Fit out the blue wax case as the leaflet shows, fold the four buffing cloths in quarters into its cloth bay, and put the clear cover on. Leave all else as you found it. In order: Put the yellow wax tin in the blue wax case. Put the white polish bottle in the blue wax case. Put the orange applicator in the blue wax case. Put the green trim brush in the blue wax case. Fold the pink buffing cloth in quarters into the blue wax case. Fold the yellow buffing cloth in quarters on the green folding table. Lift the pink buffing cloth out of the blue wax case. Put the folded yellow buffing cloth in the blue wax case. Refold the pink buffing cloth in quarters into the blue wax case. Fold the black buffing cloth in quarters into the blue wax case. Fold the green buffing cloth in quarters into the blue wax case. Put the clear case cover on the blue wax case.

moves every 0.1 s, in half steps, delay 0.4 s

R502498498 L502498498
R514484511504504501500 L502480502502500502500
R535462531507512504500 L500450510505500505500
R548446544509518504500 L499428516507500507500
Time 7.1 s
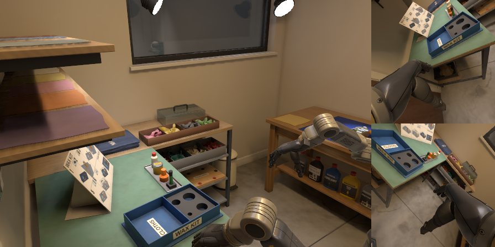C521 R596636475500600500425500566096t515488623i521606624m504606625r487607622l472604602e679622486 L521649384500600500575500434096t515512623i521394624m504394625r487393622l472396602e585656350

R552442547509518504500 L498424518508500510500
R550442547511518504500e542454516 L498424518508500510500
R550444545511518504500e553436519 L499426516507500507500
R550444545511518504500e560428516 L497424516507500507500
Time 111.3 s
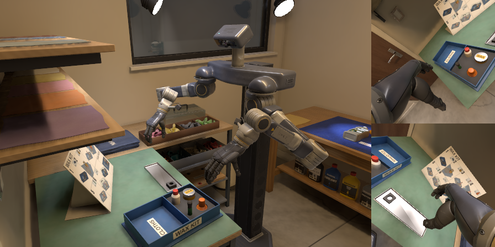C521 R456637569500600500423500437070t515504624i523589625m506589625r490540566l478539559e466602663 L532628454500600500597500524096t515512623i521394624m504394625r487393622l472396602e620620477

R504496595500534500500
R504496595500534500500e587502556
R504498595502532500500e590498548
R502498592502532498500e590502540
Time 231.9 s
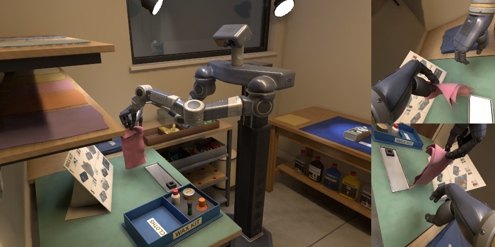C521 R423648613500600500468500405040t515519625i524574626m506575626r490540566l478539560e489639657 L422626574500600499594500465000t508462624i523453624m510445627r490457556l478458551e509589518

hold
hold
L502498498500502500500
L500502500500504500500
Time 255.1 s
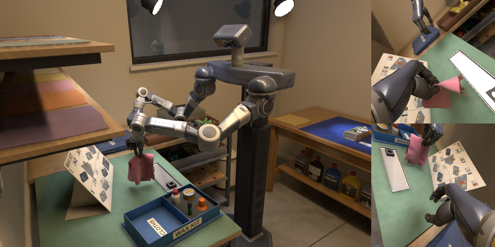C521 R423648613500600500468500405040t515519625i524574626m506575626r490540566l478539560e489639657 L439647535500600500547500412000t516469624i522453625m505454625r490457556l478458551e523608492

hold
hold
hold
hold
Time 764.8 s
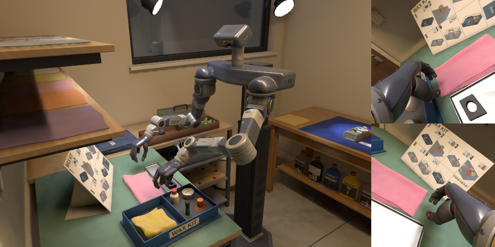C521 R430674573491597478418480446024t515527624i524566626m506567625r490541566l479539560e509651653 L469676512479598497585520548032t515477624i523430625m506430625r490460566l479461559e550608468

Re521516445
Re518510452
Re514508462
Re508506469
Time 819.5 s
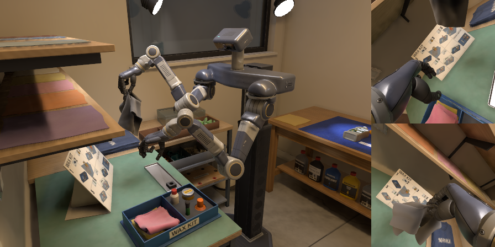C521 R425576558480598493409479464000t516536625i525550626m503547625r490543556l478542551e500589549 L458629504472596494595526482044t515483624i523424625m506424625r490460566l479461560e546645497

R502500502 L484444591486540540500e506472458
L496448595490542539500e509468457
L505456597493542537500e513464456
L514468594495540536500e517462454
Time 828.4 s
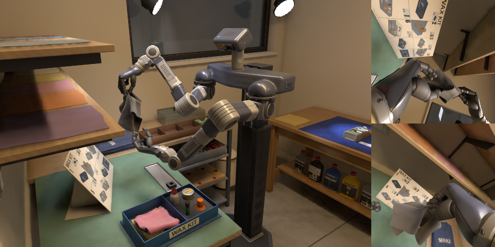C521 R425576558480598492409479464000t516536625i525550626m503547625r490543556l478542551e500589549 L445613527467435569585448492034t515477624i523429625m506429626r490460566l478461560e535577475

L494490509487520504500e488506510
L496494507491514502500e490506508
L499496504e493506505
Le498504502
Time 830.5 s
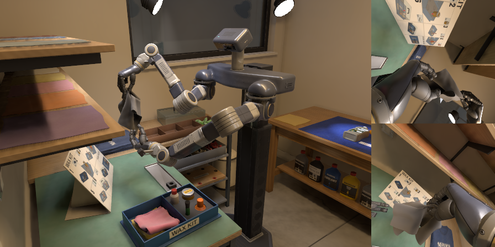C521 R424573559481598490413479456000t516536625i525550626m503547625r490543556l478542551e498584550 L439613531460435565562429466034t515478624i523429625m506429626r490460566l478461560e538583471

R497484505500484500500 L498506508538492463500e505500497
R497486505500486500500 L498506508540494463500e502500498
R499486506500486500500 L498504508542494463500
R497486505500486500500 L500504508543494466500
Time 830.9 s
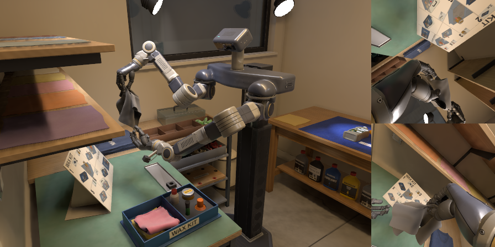C521 R423571560482598488419478446000t516536625i525550626m503547625r490543556l478542551e498577551 L437615531437435543542425449034t515478624i523429625m506429626r490460566l478461560e540582470

R497486505500484500500 L500504508543494468500
R496486507498484500500 L500502508543494470500
R497486505498484500500 L501502506543496470500
R497486505500486500500 L503502507545496470500
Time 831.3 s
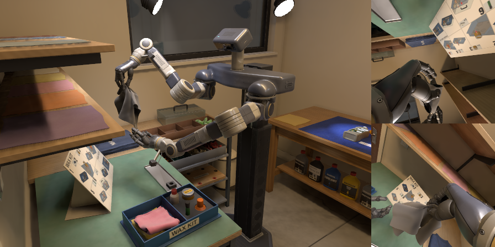C521 R422568561484598486425479437000t516536625i525550626m503547625r490543556l478542551e494572553 L436616532419445520526436428034t515478624i523429625m506429626r490460566l478461560e541583469

R497486505500484500500 L503502507545496470500
R499486506500484500500 L503502507544496472500
R499486506500486502500 L503500505546496472500e502506498
R499486506500488500500e481492515 L503500505548496473500
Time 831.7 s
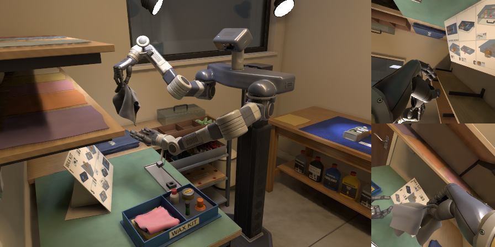C521 R421565562486598484433479429000t516536625i525550626m503547625r490543556l478542551e491568556 L435618532407462501516458411034t515478624i523429625m506429626r490460566l478461560e542585469

R499488504498488500500 L501500504548496473500
R497492504498490500500 L501500506546498474500
R499494504500492500500e484502511 L503498507545498476500
L503498505547498477500
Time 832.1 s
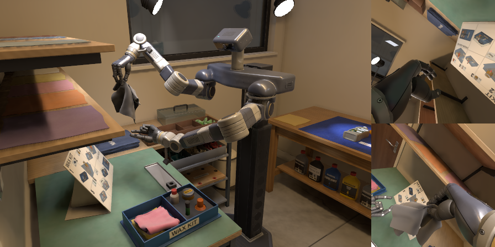C521 R420562562487598483441479422000t516536625i525550626m503547625r490543556l478542551e487564559 L435619532402485489513489402034t515478624i523429625m506429626r490460566l478461560e543587468

R502498500 L503498505548498475500e507520497
R502498500 L504498503548498475500
L503500505549498477500e504520499
L503500505549498477500
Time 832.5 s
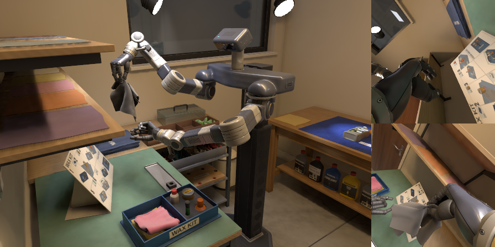C521 R419561563488598482446479419000t516536625i525550626m503547625r490543556l478542551e484564562 L435620533401509486516521404034t515478624i523429625m506429626r490460566l478461560e544591467

L501498504547498477500
L502498502547500479500
L504498503549500479500
L504498503549498477500e510530500
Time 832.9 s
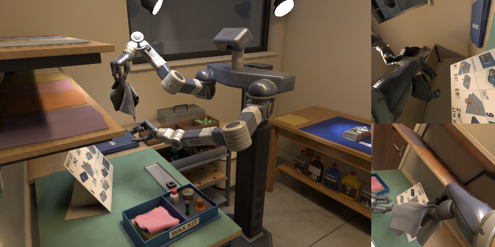C521 R419561563488598482446479419000t516536625i525550626m503547625r490543556l478542551e484564562 L435621534405531492524552418034t515478624i523429625m506429626r490460566l478461560e546595466

L504498503549500477500
L501498504549500479500
L502500502549500479500e509536506
L502500502549500477500
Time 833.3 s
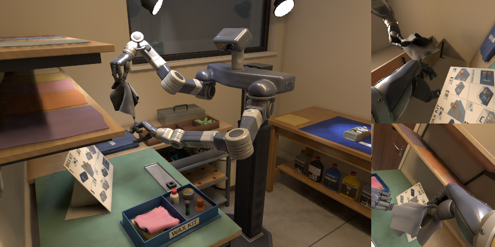C521 R419561563488598482446479419000t516536625i525550626m503547625r490543556l478542551e484564562 L436622535412547506535573441034t515478624i523429625m506429626r490460566l478461560e549603466

L504500503552500476500
L504498503551502478500
L504500503549502479500
L502500502549502479500
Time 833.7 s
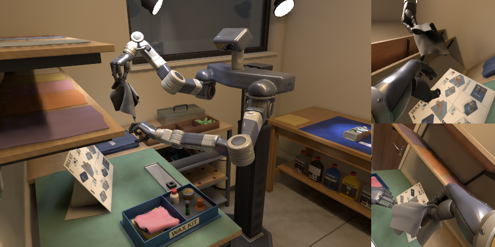C521 R419561563488598482446478419000t516536625i525550626m503547625r490543556l478542551e484564562 L436623536421556526549583471034t515478624i523429625m506429626r490460566l478461560e551610467

L502500502551502479500
L503500505551502479500
L503500505549504479500
L504500503549504479500
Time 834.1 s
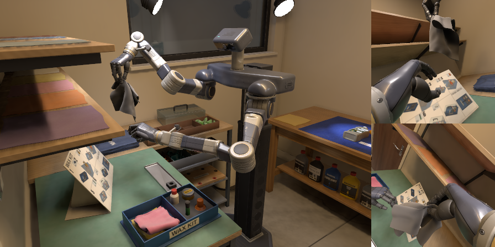C521 R419561563488598482446479419000t516536625i525550626m503547625r490543556l478542551e484564562 L437623537432552552564577506034t515478624i523429625m506429626r490460566l478461560e553619470

L504502503549504479500
L503502505549506479500
L503502507551506479500
L503502505549506481500
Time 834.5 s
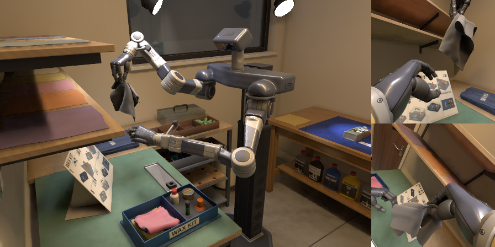C521 R419561563488598482446479419000t516536625i525550626m503547625r490543556l478542551e484564562 L437623538440541569574561528034t515478624i523429625m506429626r490460566l478461560e555626473

L503500505548506483500
L503500505550508483500e501522516
L503500505550508483500
L503500507550508483500
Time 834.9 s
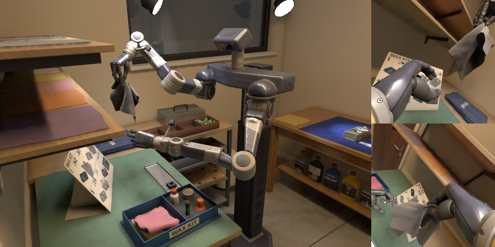C521 R419561563488598482446479419000t516536625i525550626m503547625r490543556l478542551e484564562 L438623539449520583583535543034t515478624i523429625m506429626r490460566l478461560e556632476

L502500509550510485500
L504500511551510488500e500522522
L504500511551510490500
L503504515553512492500
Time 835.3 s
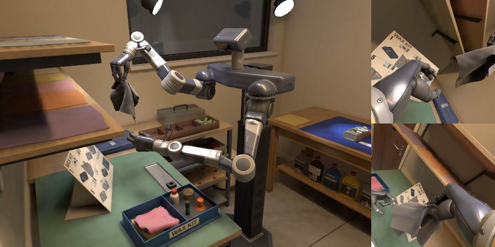C521 R419561563488598482446479419000t516536625i525550626m503547625r490543556l478542551e484564562 L438622540455493589589507546034t515478624i523429625m506429626r490460566l478461560e556637480

L502504523554512496500
L500504533551512502500
L501506537546512507500
L501506525529508506500
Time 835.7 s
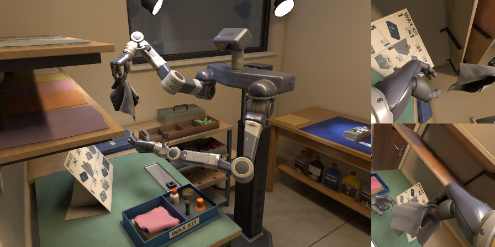C521 R419561563488598482446478419000t516536625i525550626m503547625r490543556l478542551e484564562 L439621543460462584592483536034t515478624i523429625m506429626r490460566l478461560e556642486

hold
hold
hold
hold
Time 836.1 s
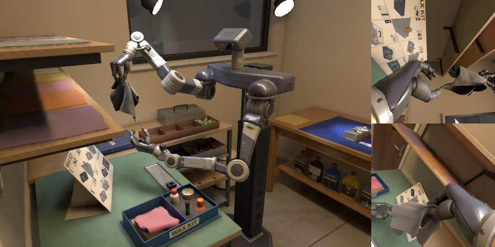C521 R419561563488598482446478419000t516536625i525550626m503547625r490543556l478542551e484564562 L438621549468436570595476521034t515478624i523429625m506429626r490460566l478461560e554649498

hold
R504498501
hold
hold
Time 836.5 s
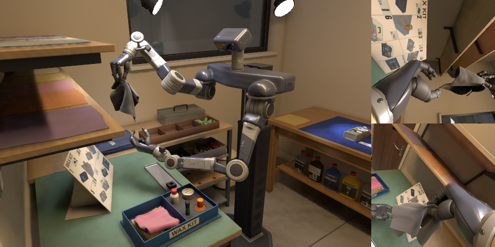C521 R419561563488598482446479419000t516536625i525550626m503547625r490543556l478542551e484564562 L439621548468436570595476521034t515478624i523429625m506429626r490460566l478461560e554649498

hold
hold
hold
hold
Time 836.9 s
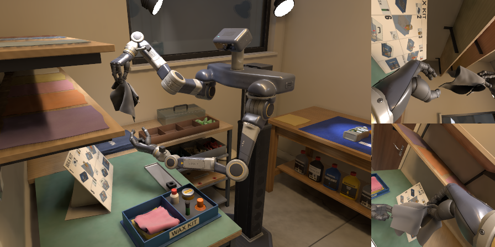C521 R419561563488598482446478419000t516536625i525550626m503547625r490543556l478542551e484564561 L438621548468436570595476521034t515478624i523429625m506429626r490460566l478461560e554649498

hold
hold
hold
hold
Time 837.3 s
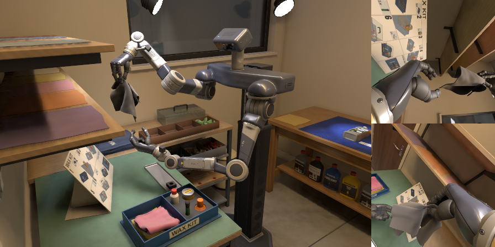C521 R419561563488598482446478419000t516536625i525550626m503547625r490543556l478542551e484564561 L438621548468436570595476521034t515478624i523429625m506429626r490460566l478461560e554649498

hold
hold
hold
L499494506500498502500
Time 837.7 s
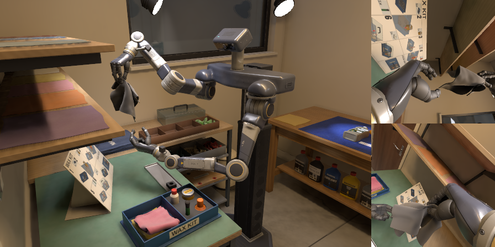C521 R419561563488598482446478419000t516536625i525550626m503547625r490543556l478542551e484564561 L438621548468436570595476521034t515478624i523429625m506429626r490460566l478461560e554649498

L495490513501498504500
L494488519503498507500
L491486523502496509500
L491486523502496509500
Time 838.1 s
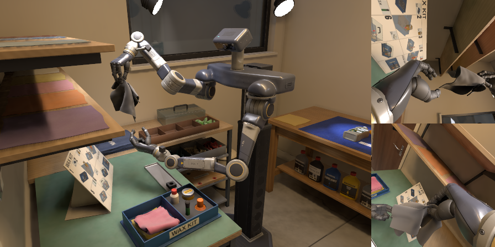C521 R420561563488598482446479419000t516536625i525550626m503547625r490543556l478542551e484564561 L438621549468436570595478522034t515478624i523429625m506429626r490460566l478461560e554650498

L493486523503496507500
L492486521501496506500
L494484521
L494480519502498502500
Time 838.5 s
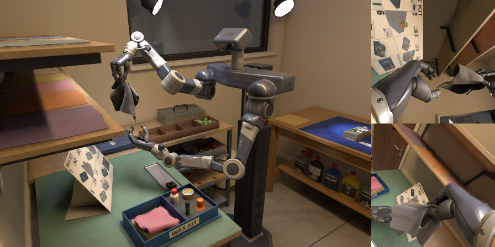C521 R419561563488598482446478419000t516536625i525550626m503547625r490543556l478542551e484564561 L436618554471433568596483524034t515478624i523429625m506429626r490460566l478461560e550650504

L494478519
L494480519
L494480519
L497484514
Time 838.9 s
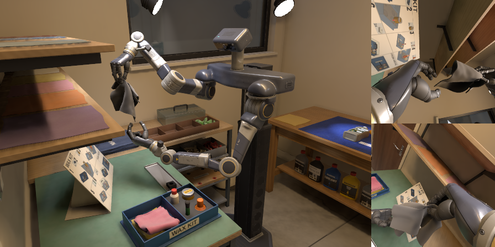C521 R419561563488598482446479419000t516536625i525550626m503547625r490543556l478542551e484564561 L434615558471432567596485526034t515478624i523429625m506429626r490460566l478461560e547650508

L500490508
L502496502
hold
hold
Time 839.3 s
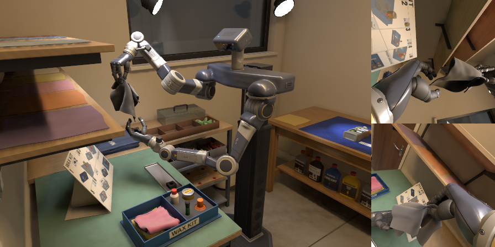C521 R419561563488598482446478419000t516536625i525550626m503547625r490543556l478542551e484564561 L432611561471431567596485526034t515478624i523429625m506429626r490460566l478461560e544650510

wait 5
Lt500495500i500504500m500506500
hold
Lt500495500i500504500m500506500
Lt500495500i500504500m500506500
Lt500496500i500504500m500506500
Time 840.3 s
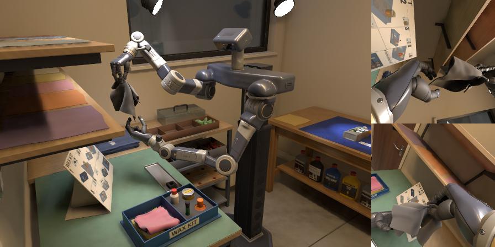C521 R419561563488598482446478419000t516536625i525550626m503547625r490543556l478542551e484564561 L432611562471431567595485526029t515475624i523430625m506432626r490460566l478461560e544650510

Lt500496500i500504500m500506500
Lt500496500i500504500m500506499
Lt500495500i500504500m500506499
Lt500495500i500504500m500506500
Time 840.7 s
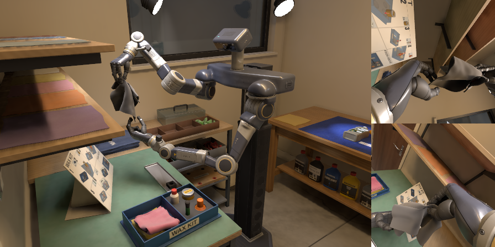C521 R419561563488598482446478419000t516536625i525550626m503547625r490543556l478542551e484564561 L432611562471431567595485526017t515470624i523435625m506439626r490460566l478461560e544650510

Lt500495500i500505500
Lt500495500i500505500m500504500
Lt500495500i500505500m500506500
Lt500495500i500505500
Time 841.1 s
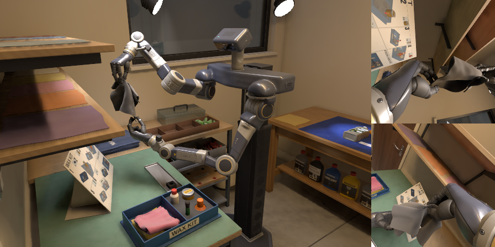C521 R419561563488598482446478419000t516536625i525550626m503547625r490543556l478542551e484564561 L432611562471431567595485526007t515465625i523440625m506446625r490460566l478461560e544650510

Lt500493499i500505500m500505499
Lt500491499i500505500
Lt500496499i500506499
Lt500494498i500503499
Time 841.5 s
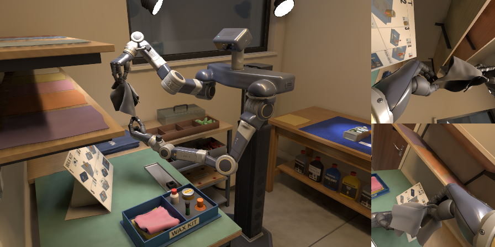C521 R419561563488598482446478419000t516536625i525550626m503547625r490543556l478542551e484564561 L432611562471431567595485526000t515463625i524445626m507449627r490460566l478461560e544650510

Lt500488496i498505498m499508496r500500499l501500499
Lt501482494i498506497m498510495r500500497l501500497
Lt501479493i497508497m498512494
Lr500500497l501500497
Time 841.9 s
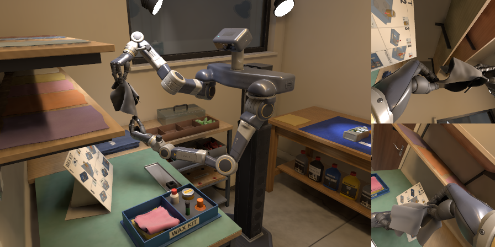C521 R419561563488598482446478419000t516536625i525550626m503547625r490543556l478542551e484564561 L432611562471431567595485526000t516463626i525449626m507449627r490460566l478461560e544650510

Lr500500497l501500497
Lr500500497
Lr500500497l500500498
Lr500500497l500500498
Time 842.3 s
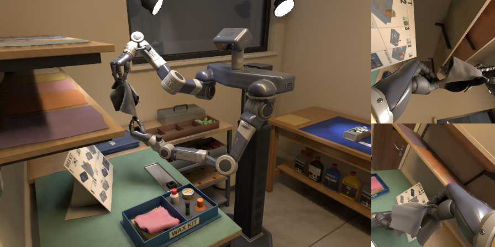C521 R419561563488598482446478419000t516536625i525550626m503547625r490543556l478542551e484564561 L432611562471431567595485526000t516461626i523449626m507450627r490460563l479461556e544650510

Ll500500498
Lr500499497l500499498
hold
Ll500499499
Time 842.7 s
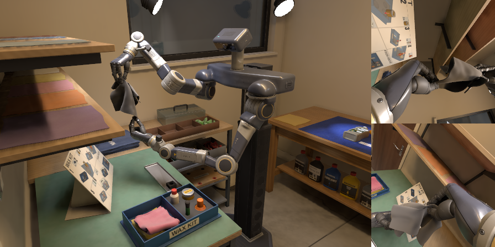C521 R419561563488598482446478419000t516536625i525550626m503547625r490543556l478542551e484564561 L432611562471431567595485526000t516461626i523449626m507450627r490460559l479461554e544650510

Lr499499499l500499499
R504500503 L504498499498500500500
R503510507498500498500 L505500497494500501500r500498499l500499499
R502520513497502495500 L507504493490498500500
R498530520498502491500e496504501 L508506491486496499500
R499536524496502491500e498498502 L510508490482496498500
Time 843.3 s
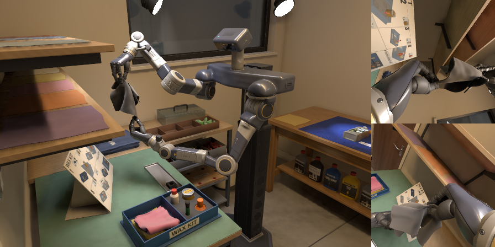C521 R419561563488598482446478419000t516536625i525550626m503547625r490543556l478542551e484564561 L432611562471432567595485526000t516461626i523449626m507450627r490459557l478459551e544650510

R501540525496502491500e498500502 L511508488480496500500
R501540525496502489500e495502503 L511506488482496500500
R500540522496504489500e493502505 L509506487482498500500
R500542522496504489500e493504503 L509506487480498498500
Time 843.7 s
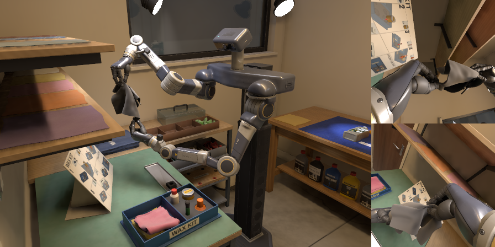C521 R419567567494598479444479420000t516536625i525550626m503547625r490543556l478542551e484565562 L433613560469439573595487529000t516461626i523449626m507450627r490457556l478459551e546649506

R502544523496502489500e491506504 L511504486480496498500
R502542521494502489500e489506506 L513502488480496500500
R502542519494504489500e489506506 L511502488476496499500
R503544517494504487500e489508506 L511500486471494500500
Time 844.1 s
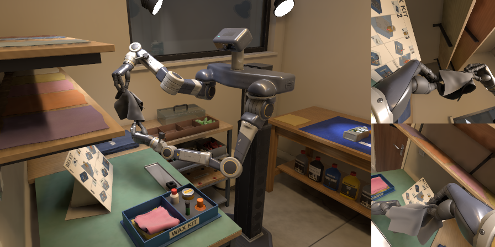C521 R419578572502597476440482422000t516536625i525550626m503547625r490543556l478542551e483565562 L435615557466452581594492534000t516461626i523449626m507450627r490457556l478459551e549648500

R503544515496504487500e489510506 L511498486471492500500
R504540513496504487500e491506506 L511496488469492500500
R504536509494504489500e495496505 L511496488467492500500
R503532507494502491500e496488507 L511494488467492500500
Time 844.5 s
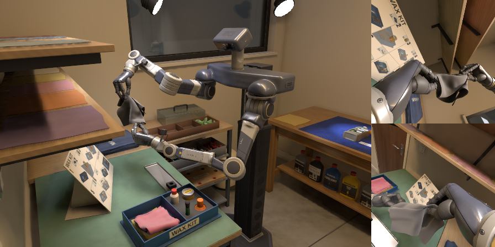C521 R419587575510595471437484424000t516536625i525550626m503547625r490543556l478542551e480566563 L437616555463466587592497538000t516461626i523449626m507450627r490457556l478459551e551645493

R503528505496502491500e496490507 L510494490467492500500
R504526503498502491500e497494505 L510494492469490500500
R505526503498502491500e497494505 L509492494469490500500
R505526503496502491500e495498505 L509492494467490500500
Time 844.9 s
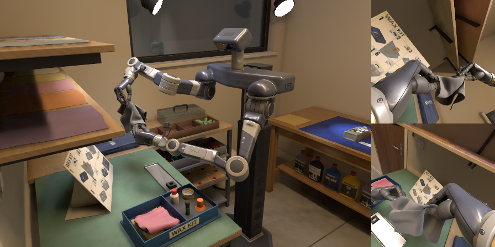C521 R419596577518593467433487427000t516536625i525550626m503547625r490543556l478542551e479566565 L438616552457490590589508544000t516461626i523449626m507450627r490457556l478459551e552639485

R506524501496504491500e493506503 L507492493467490500500
R504522501498504491500e494508501 L507492493469490500500
R504522501497502493500 L507492495469492500500
R506522499495502493500 L507490495467492500500
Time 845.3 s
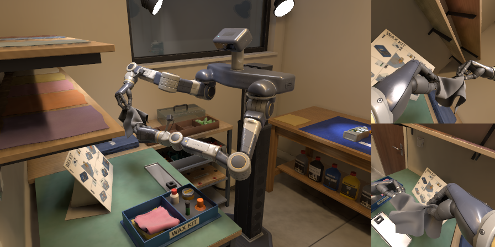C521 R420601578523590464432489428000t516536625i525550626m503547625r490543556l478542551e478564566 L439616550451509587586517547000t516461626i523449626m507450627r490457556l478459551e552630477

R506522499496502491500e495504503 L507490495468490498500e481428474
R506522501498502491500e497496505 L509490496468490498500e482428480
R506520501497502493500e497494505 L509490498469492500500e482432486
R506520499497502495500e497496505 L506490499469492500500
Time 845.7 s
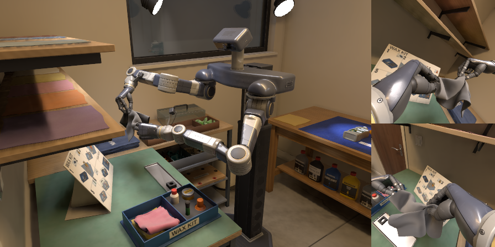C521 R421606577528588461429491430000t516536625i525550626m503547625r490543556l478542551e477566566 L440615548445529578583529548000t516461626i523449626m507451627r490457556l478459551e550619471

R507520497497502493500e495502503 L507490497467490500500
R509520498497502493500 L507490497467490500500
R508520500497502493500 L507492497468492498500
R507518497497502493500 L507492497468492498500
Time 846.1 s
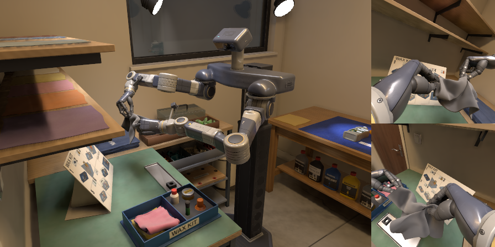C521 R422611577532585459428494431000t516536625i525550626m503547625r490543556l478542551e477565567 L441614547440546565580539546000t516461626i523449626m507451627r490457556l478459551e546604468

R507518497497502493500 L507490495467492500500
R507518497497500493500 L507490497467492500500e481442515
R509516498497500493500e495498505 L507490497468492498500e482438521
R509516498497502495500e496490507 L507490497468492498500e484442521
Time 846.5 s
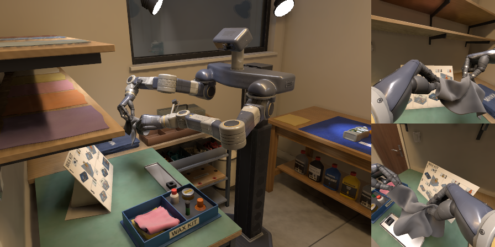C521 R423616576536582456427496432000t516536625i525550626m503547625r490543556l478542551e476567567 L442613545437561548577549540000t516461626i523449626m507451627r490457556l478459551e542590469

R509516498497502495500e497492505 L507490497468492498500e483444523
R509516496497502493500e497494505 L507490495468492496500
R509514496497502493500 L507488495468492496500
R509512496499502496500 L507490493468492496500
